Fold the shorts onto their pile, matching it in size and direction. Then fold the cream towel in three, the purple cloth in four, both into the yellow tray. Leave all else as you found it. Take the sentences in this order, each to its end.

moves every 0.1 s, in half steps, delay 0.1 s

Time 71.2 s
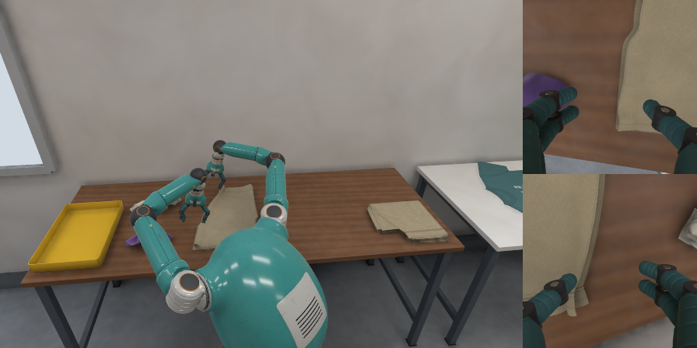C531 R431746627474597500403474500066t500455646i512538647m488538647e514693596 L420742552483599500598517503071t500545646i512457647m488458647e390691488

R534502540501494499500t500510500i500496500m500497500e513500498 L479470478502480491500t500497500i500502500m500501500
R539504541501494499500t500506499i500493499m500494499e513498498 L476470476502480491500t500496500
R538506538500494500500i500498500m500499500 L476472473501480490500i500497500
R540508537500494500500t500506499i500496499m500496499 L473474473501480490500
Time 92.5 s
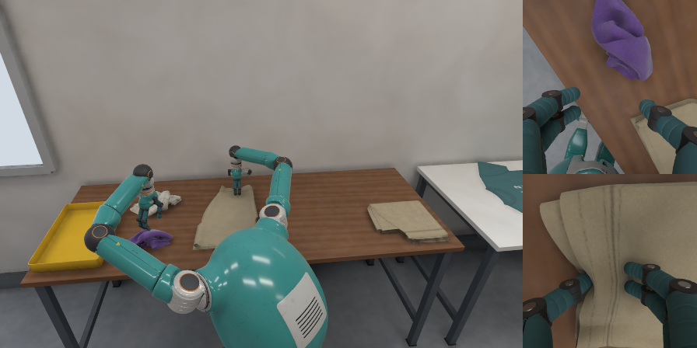C531 R464763637500600493510493401034t500472645i512523647m488523647e523699596 L384724525500600500541500591065t500542646i512460647m488460647e368683454

R501508493493500499500i500494500m500494500
R501508493493500499500i500494500m500494500
R501510493493500499500i500494500m500494500
R501510493491498498500t500501500i500494500m500494500
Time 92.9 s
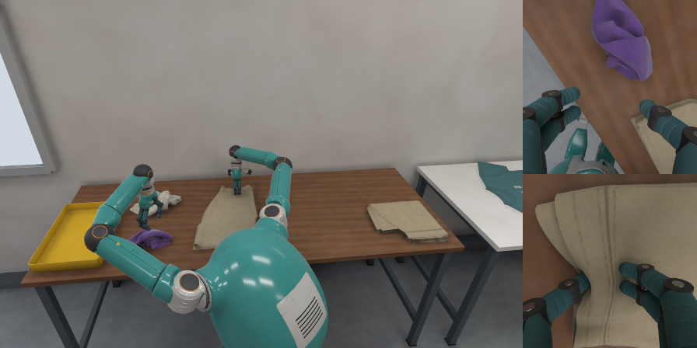C531 R464762636500599490510490401031t500470646i512517647m488517647e523699597 L384724525500600500541500591065t500542646i512460647m488460647e368683454

R501510493491498498500t500501500i500494500m500494500
R501510493491500498500i500493499m500493499
R503510494491500498500i500493499m500493499
R503510494491500498500t500501500i500493499m500493499
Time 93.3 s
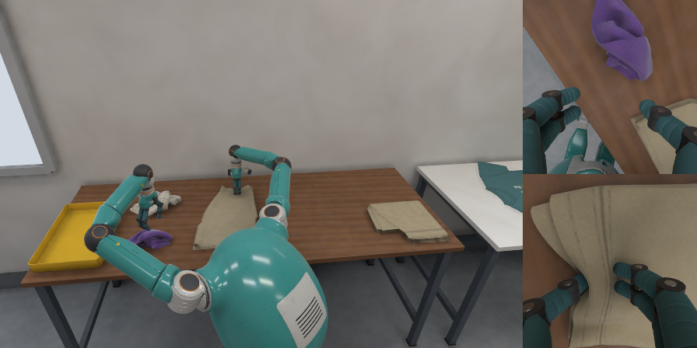C531 R464762635501599486510486402025t500469645i512511647m488511647e522700597 L384724525500600500541500591065t500542646i512460647m488460647e368683454

R501510496t500501500i500494500m500494500
Rt500500501i500494500m500494500
R501508499i500494499m500494499
Rt500504500i500495498m500495498
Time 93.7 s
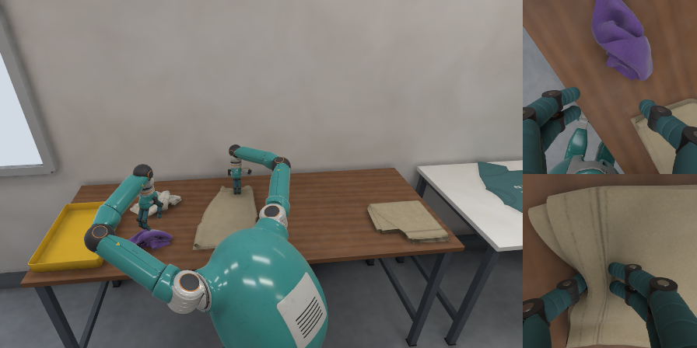C531 R464762635501599484510484402020t500468645i512506648m488506648e521700597 L384724525500600500541500591065t500542646i512460647m488460647e368683454

R501510499t500516496i500488494m500488494
Rt500526491i500482490m500482490
Rt500526490i500480489m500481490
Ri500481490
